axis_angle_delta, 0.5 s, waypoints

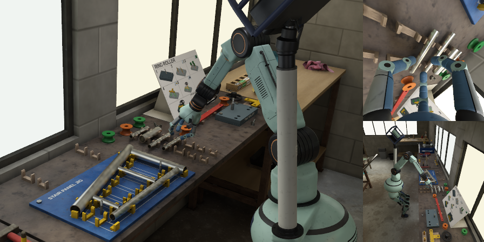R 517 -230 896, 47 1 -88, 89 0 47, 36, tips 0 -27 146, 22 13 146, -23 13 146. Base. Camera -382 1378 1707, 45 -81 -38, -86 -51 7

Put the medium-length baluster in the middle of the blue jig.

position: 2.5 0.1 -4.8; rotation: -0.66 -0.72 -0.22 0.6; gripper: 3.8; thumb: 0.0 0.0 0.0; index: 0.0 0.0 0.0; middle: 0.0 0.0 0.0
base: 0.0 0.0 0.0
